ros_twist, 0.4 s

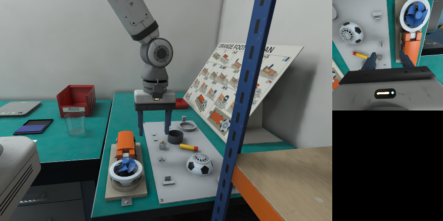R 150 -435 106, 0 -1 -100, -1 100 -1, 66. Base. Camera -334 -360 359, 91 -20 -36, -20 -98 5

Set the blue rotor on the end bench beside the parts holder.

twist: {linear: {x: -0.164, y: 0.150, z: -0.012}, angular: {x: 0.00, y: 0.00, z: 0.00}}
gripper: {position: 0.066}
cmd_vel: {linear: {x: 0.000, y: 0.000}, angular: {z: 0.000}}
